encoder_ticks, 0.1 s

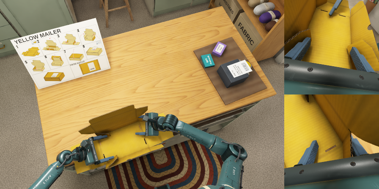R joints 36 44 -53 103 -111 48 -36, 484 -96 24, 33 64 -70, 94 -30 17, 70. L joints 57 52 -86 99 -50 37 -80, 425 80 38, 3 -86 -50, -100 -4 1, 98. Torso joints 444. Base. Camera 204 -23 1139, 36 -12 -92, -32 -95 0
2452,2547,1443,3220,789,2599,1639,70,2700,2644,1067,3170,1482,2468,1139,98,444,0,0,2048

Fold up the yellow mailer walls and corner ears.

2443,2537,1426,3211,748,2595,1646,70,2679,2688,1097,3162,1514,2513,1091,98,443,0,0,2048
